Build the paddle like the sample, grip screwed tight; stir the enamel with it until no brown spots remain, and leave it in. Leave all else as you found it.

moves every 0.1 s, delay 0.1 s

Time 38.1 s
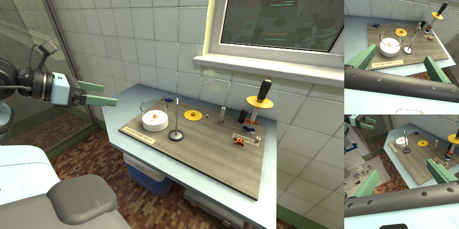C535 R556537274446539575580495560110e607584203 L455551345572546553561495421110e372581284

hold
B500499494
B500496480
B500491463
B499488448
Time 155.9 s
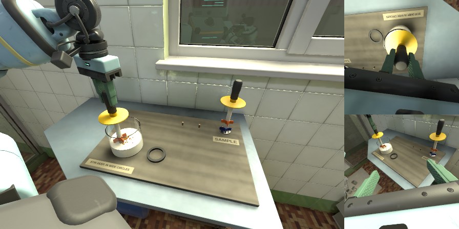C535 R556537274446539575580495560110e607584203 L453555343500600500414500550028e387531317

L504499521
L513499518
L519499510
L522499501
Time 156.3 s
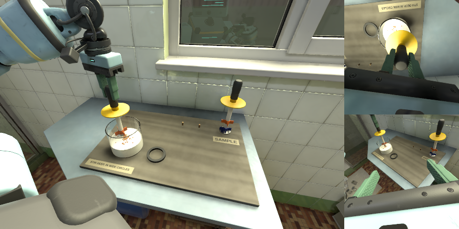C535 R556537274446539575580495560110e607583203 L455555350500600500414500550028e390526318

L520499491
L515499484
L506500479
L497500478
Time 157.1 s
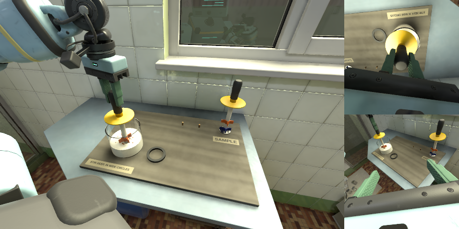C535 R556537274446539575580495560110e607584203 L457555340500600501414500551028e388528317

L486500516
L493499520
L504499521
L513499518
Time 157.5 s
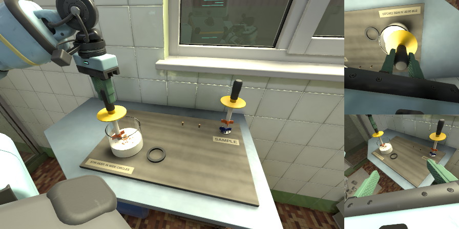C535 R556537274446539575580495560110e607583203 L452555346500600500414500550028e387530317

L519499510e514479505
L522499501e514482505
L520499492e510487503
L515499484
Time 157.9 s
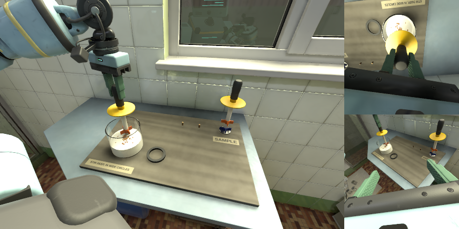C535 R556537274446539575580495560110e607583203 L459555351500600500414500550028e393521318

L506500479
L496499478
L487499482
L481499489
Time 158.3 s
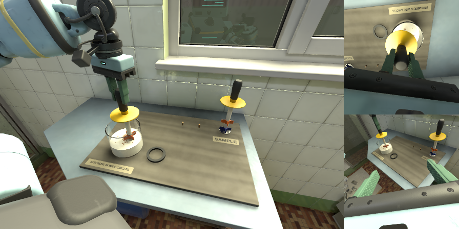C535 R556537274446539575580495560110e607583203 L462555343500600501414500550028e392521318

L478500499
L479500508
L486500516
L494499521
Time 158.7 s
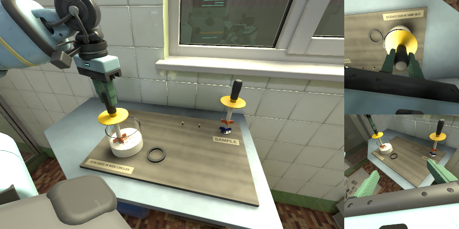C535 R556537274446539575580495560110e607584203 L454555342500600500414500551028e387530317

L504499521
L513499518
L519499510
L522499501
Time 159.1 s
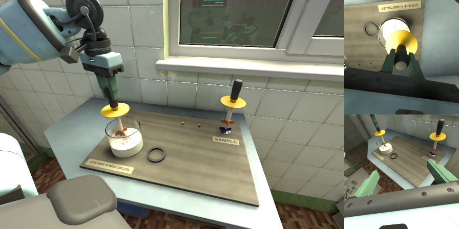C535 R556537274446539575580495560110e607583203 L455555350500600500414500550028e390526317

L520499492
L516499486
L508499489
hold
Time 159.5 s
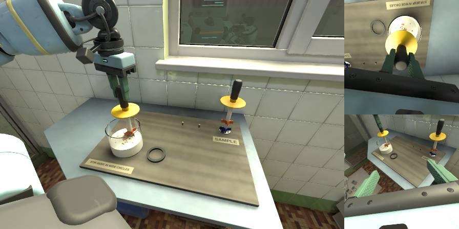C535 R556537274446539575580495560110e607583203 L463555348500600501414499550028e394519318

L500500499
hold
L500499498
L497499491
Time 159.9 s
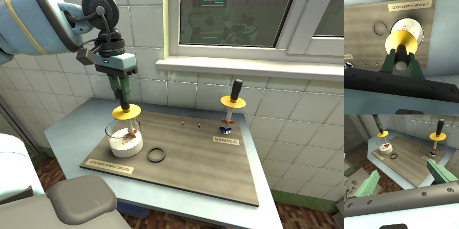C535 R556537274446539575580495560110e607583203 L463555347500600500414500551028e394518318

L494499483
L487500483
L481500488
L478500498499500500500
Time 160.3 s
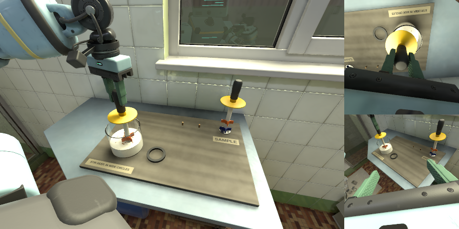C535 R556537274446539575580495560110e607584203 L459555341500600501414500550028e389525317

L479499508
L486499516
L494499521
L504499521
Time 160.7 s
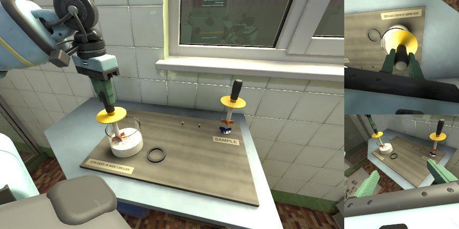C535 R556537274446539575580495560110e607584203 L452555345501600500414501550028e387530317

L513499518
L519499510
L522500502
L520500492
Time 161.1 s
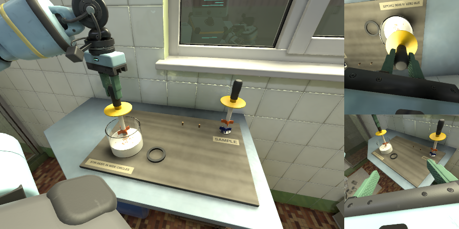C535 R556537274446539575580495560110e607583203 L457555351500600500414500550028e391523318

L515499484
L506499479
L497499478
L487499482
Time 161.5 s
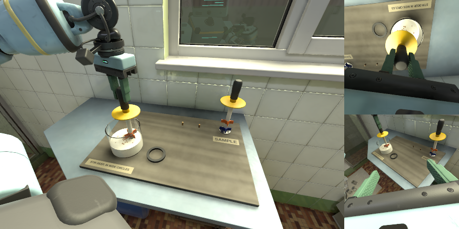C535 R556537274446539575580495560110e607583203 L463555345500600500414500551028e393519318

L480499489
L478500499
L479500508
L486500516
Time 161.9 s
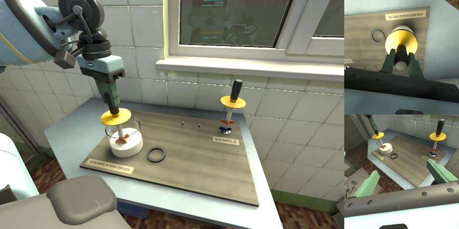C535 R556537274446539575580495560110e607584203 L455555341501600500414501551028e387530316

L494499521
L504499521
L513499518e511483505
L519499510e513481505
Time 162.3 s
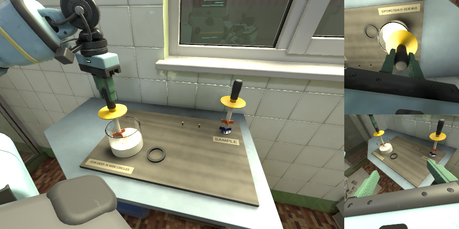C535 R556537274446539575580495560110e607583203 L454555349500600500414500550028e390526317

L522499502
L520499491
L515499483
L506499479
